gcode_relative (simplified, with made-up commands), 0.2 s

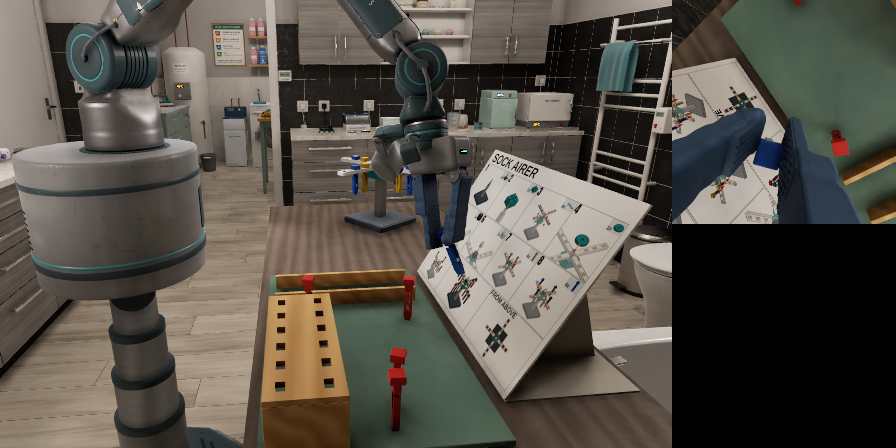R 413 -547 174, -3 -28 -96, -27 93 -26, 17. Base. Camera -20 -1060 413, 43 85 -31, 89 -46 -1

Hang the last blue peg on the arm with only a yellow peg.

G91 G1 X27.7 Y43.6 Z15.4 A2.6 B-5.0 C-12.8 S0.0
